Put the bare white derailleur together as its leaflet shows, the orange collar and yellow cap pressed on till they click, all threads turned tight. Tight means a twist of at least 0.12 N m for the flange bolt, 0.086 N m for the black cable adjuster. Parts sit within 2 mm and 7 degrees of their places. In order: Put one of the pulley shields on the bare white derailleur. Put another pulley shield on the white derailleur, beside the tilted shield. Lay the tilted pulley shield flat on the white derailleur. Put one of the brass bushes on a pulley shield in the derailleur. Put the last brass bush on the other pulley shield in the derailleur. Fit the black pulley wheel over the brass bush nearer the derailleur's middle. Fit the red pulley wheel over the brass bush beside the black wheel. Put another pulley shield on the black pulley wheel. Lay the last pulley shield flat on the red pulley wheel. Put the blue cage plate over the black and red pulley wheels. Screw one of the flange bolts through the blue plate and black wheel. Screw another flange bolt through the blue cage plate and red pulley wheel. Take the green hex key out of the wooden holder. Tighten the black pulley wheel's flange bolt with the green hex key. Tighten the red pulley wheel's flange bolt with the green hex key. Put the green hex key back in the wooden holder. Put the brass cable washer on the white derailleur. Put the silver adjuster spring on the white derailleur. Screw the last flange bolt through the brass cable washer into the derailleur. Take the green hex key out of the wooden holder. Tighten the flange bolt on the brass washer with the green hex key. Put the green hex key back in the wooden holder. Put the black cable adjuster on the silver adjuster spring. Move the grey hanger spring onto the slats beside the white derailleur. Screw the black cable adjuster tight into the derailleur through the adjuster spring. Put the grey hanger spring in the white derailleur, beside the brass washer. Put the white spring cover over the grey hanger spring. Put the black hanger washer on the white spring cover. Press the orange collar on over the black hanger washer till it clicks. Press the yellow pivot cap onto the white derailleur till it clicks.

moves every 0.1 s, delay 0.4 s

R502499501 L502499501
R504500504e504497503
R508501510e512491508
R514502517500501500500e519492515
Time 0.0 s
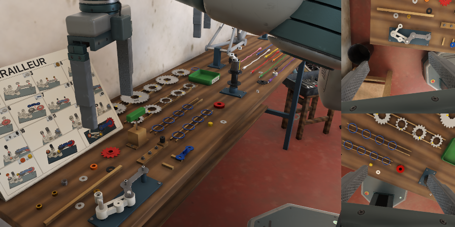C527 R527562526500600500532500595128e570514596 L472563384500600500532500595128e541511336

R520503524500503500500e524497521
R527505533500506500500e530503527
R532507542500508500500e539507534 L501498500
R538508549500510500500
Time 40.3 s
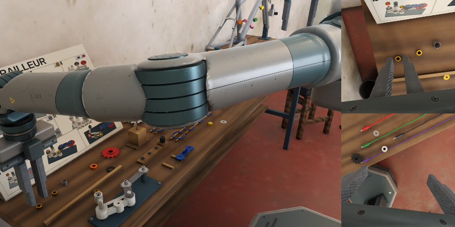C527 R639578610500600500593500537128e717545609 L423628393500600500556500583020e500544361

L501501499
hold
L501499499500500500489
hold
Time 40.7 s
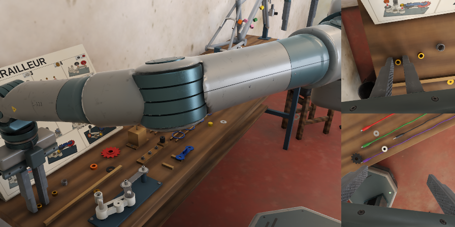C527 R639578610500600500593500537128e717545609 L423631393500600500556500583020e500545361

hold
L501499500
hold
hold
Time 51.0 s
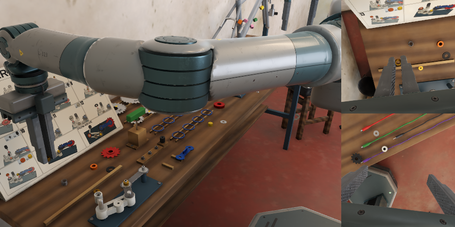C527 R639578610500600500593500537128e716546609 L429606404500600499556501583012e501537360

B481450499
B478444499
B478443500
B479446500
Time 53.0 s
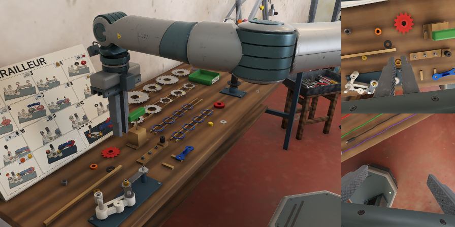C527 R678578637500600500593500537128e756546636 L467606433500600499556501583012e540537388

L528514467
L530516465
L526518469
L521519476501500499500
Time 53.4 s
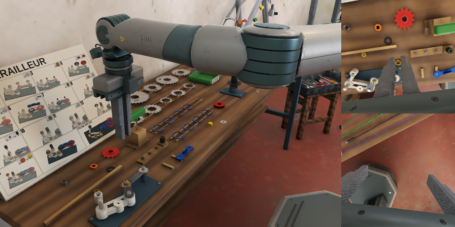C527 R678578637500600500593500537128e756546636 L470607429500600499556501583012e542538384

L513518486
L507515493
L503509498
hold
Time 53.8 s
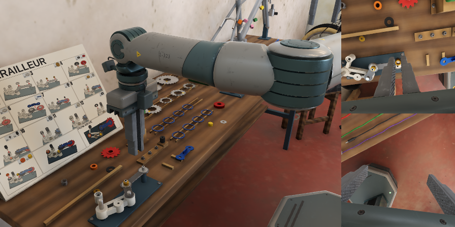C527 R679578637500600500593500537128e756546636 L479612419499600500556501583012e551543373

hold
hold
L501500500
L501501500
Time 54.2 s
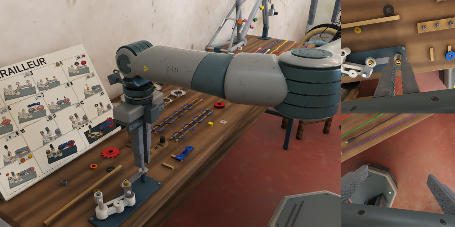C527 R678578637500600500593500537128e756546636 L482617415500600500556500583012e554545370

L501502500
L501503500
L501505500
L501506500
L501506500
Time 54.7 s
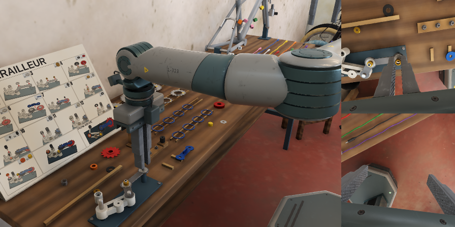C527 R678578637500600500593500537128e756546636 L482618415500600500556500583012e554545370

L501506500
hold
hold
hold
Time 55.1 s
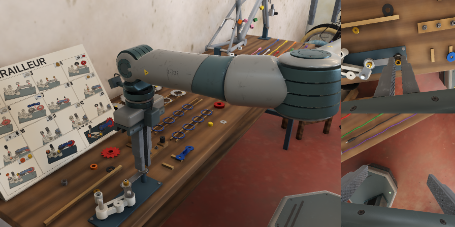C527 R678578637500600500593500537128e756546636 L482620415500600500556500583012e554545370

hold
hold
L500500499500500500510
L500500499500500500506
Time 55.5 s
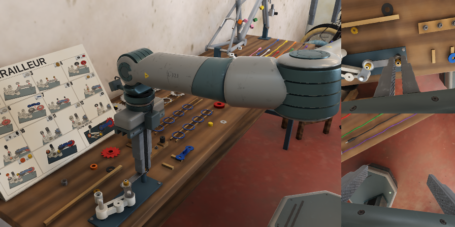C527 R679578637500600500593500537128e756546636 L482621416500600500556500583012e554545370

hold
L501499500
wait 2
L501496500
L501490500
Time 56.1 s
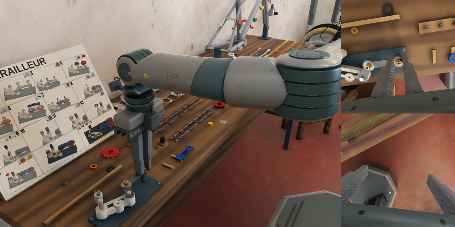C527 R678578637500600500593500537128e756546636 L482622415500600500556500583018e554545370

L503483503
L507477508500499500500
L515476519
L525479532500498500500
L534485545500498500536
L540490553500497500500e494493508
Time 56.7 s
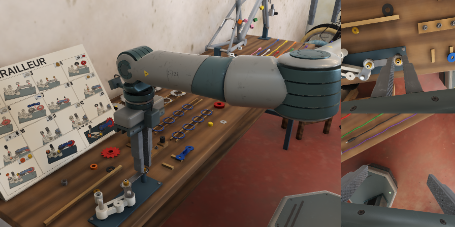C527 R678578637500600500593500537128e756546636 L482619416500600500556500583018e554545370

L543492557
L544493559500497500500
L545494559
L545494559500497499500
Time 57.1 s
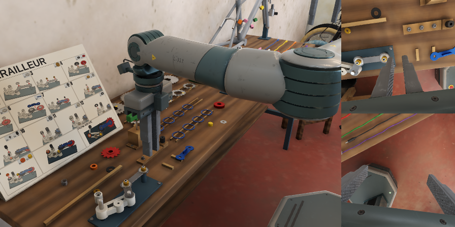C527 R678578637500600500593500537128e756546636 L490612427500600500554500584045e554544370

L545495559e478488527
L545495559501497499500e476486532
L545495559e475484536
L544494559501497499500e473485542
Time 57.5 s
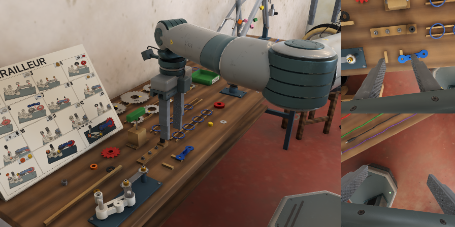C527 R679578637500600500593500537128e756546636 L502610444499600499552501585054e550542374

L545494559e472485548
L545494559501497499500e473483551
L544495559
L544494559501497500500
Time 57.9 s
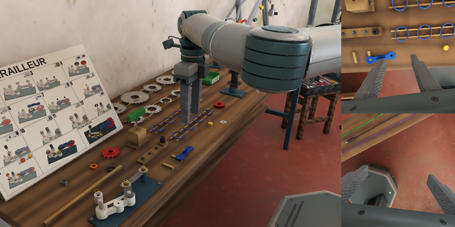C527 R678578637500600500593500537128e756546636 L518609466499600499549501587054e540537387

L544494559
L545494559501497499500e480484569
L544495558e485482573
L544495558501497499500e489483576
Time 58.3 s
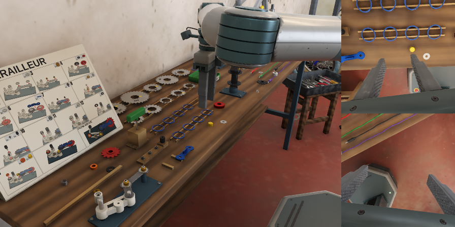C527 R678578637500600500593500537128e756546636 L530607484499600499547501588054e533532399

L544494558
L544494558501497500500
L544494558
L544495558500497500500
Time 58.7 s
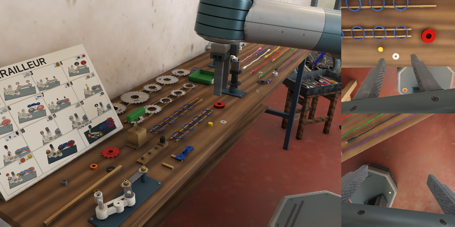C527 R679578637500600500593500537128e756546636 L544605504499600499544501590054e526527422

L544496558e511491579
L544498558501497499500e516493577
L544501558
L544506557501498499500
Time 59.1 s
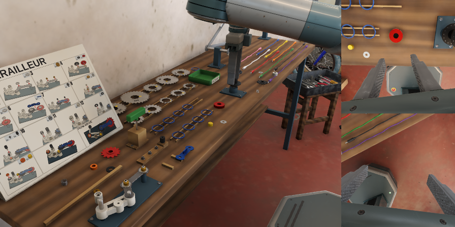C527 R679578637500600500593500537128e756546636 L557604523499600499541501591054e523522447

L543513556501498500500
L542519555501497500500
L541524554e530516566
L540527554501497500500e532517562
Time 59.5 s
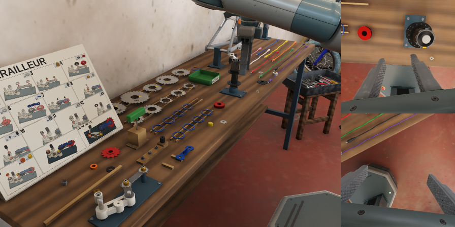C527 R679578637500600500593500537128e756546636 L571603543499600499539501592054e527519473

L539528553
L538528551501498500500
L533528544501498500500
L526528535502498500500
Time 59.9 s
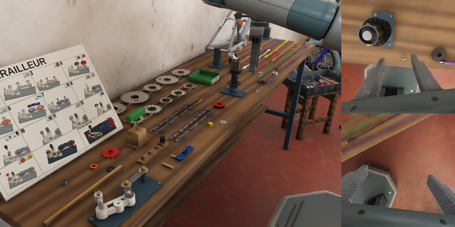C527 R679578637500600500593500537128e756546636 L587610565500600499536501593054e538524502

L517525523
L509520511
L503512503
L500506500
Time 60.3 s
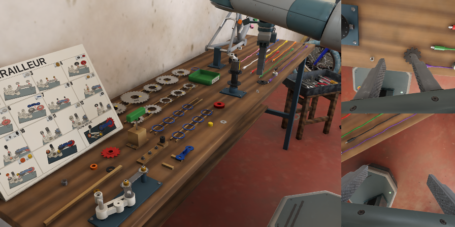C527 R679578637500600500593500537128e756546636 L597618580500600498534502594054e547529516

L500502499
L500500499500500500500
hold
hold
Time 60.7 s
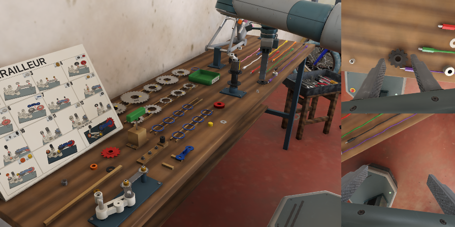C527 R679578637500600500593500537128e756546636 L601625586500600499532501595054e551535522

hold
hold
L500499498
L500499497
hold
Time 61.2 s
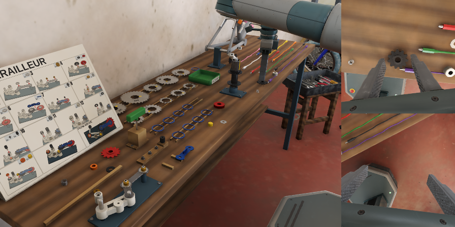C527 R679578637500600500593500537128e756546636 L601626586500600499532501595054e551536522

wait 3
L501506498
L502512498
L502515498
L502513499
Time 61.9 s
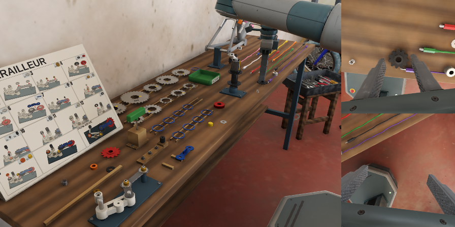C527 R679578637500600500593500537128e756546636 L601626586500600500532501595054e550536521

L501509499
L501506499
hold
hold
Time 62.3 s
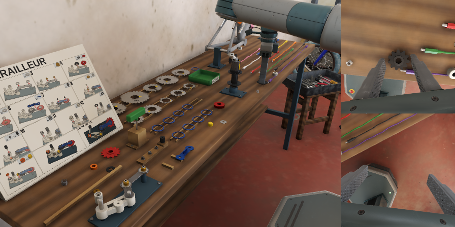C527 R679578637500600500593500537128e756546636 L602630585500600499532501595054e551538522

hold
L500499498500500500487
hold
hold
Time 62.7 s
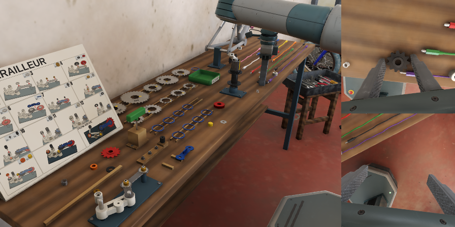C527 R679578637500600500593500537128e756546636 L602632586500600499532501595054e551540522

L500499499
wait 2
L498499499
L497498500
L497492500e500492499
L498485498e500490499
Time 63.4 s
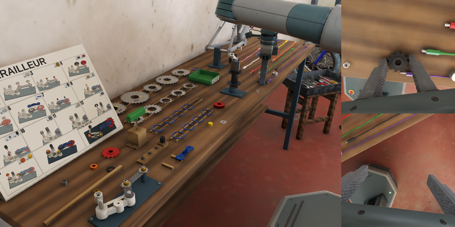C527 R679578637500600500593500537128e756546636 L602632585500600499532501595046e551540522

L495480491e495485493
L491478481500501500500
L483480467
L476484454500502500500
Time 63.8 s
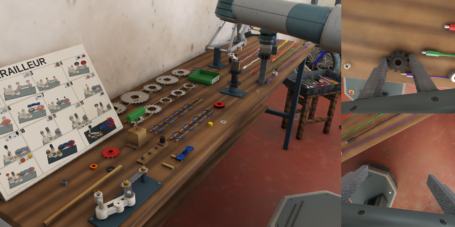C527 R679578637500600500593500537128e756546636 L601631586500600499532501595046e551539522

L471488444500502500500
L468490439500502500500e465489448
L467491437499502500500e467489445
L467492436499502500500e469489441
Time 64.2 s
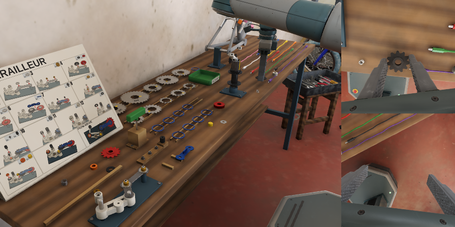C527 R679578637500600500593500537128e756546636 L597624577500600500534500594046e544533514

L465492437499502500500e471491437
L463492438499502500500e474492434
L461492439499503500500e477493431
L459491441
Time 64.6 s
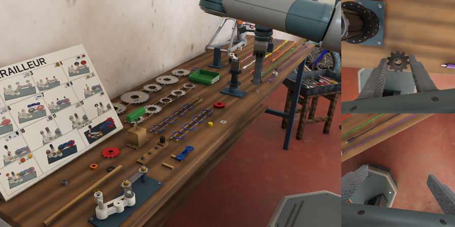C527 R679578637500600500593500537128e756546636 L588621560500600501536500593046e536530500

L458491442499502500500
L458492442499502500500
L457492442499502500500
L457492442499503500500e498500422
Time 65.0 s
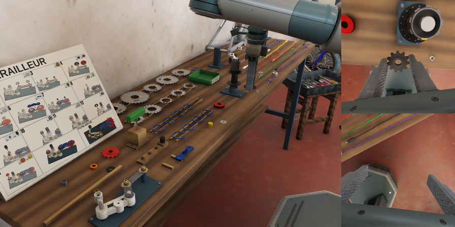C527 R679578637500600500593500537128e756546636 L576619540500600501538500592046e527527478

L457492443e502500420
L457492443499502500500e507502422
L457492443500502501500e512505423
L457493443500502501500e516507426
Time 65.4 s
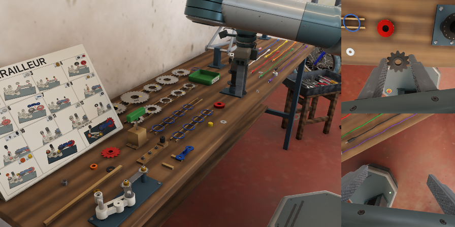C527 R679578637500600500593500537128e756546636 L562616521500600500540500591046e523526452

L457494442500503501500
L457495442
L457497442499502500500
L457498442499502500500
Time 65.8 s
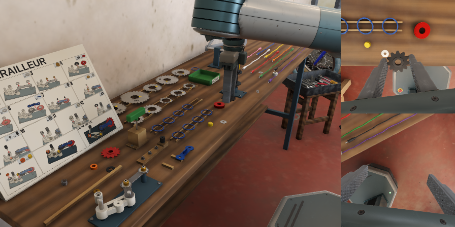C527 R679578637500600500593500537128e756546635 L548614502500600500543500590046e525527425

L457499443499502500500
L457499443499502501500e527515452
L457500443499502501500e527511457
L457500443499502501500
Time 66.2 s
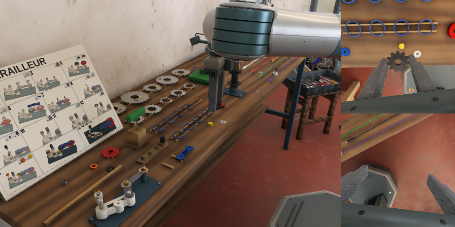C527 R679578637500600500593500537128e756546636 L532612481500600500546499589046e535533396

L457500443499503501500
L457500443
L456499443499502501500
L456499443500502501500
